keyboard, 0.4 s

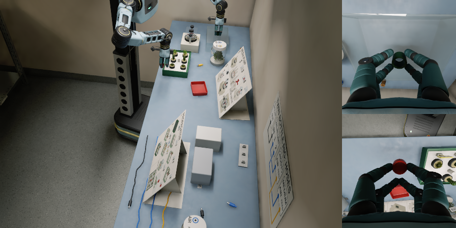R -12 1244 1668, 0 100 0, 15 0 99, 24, tips 19 -18 130, 19 22 131, -19 5 130, -19 -6 130. L 400 1318 2199, 0 100 0, 10 0 99, 21, tips 19 18 132, 19 -19 131, -19 -20 131, -19 21 131. Base. Camera 1425, 2 71 70, 100 -2 0

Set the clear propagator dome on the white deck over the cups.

R> x15 L> x17 thumb 0 -7 0 index 0 6 0 middle 0 5 0 ring 0 -5 0
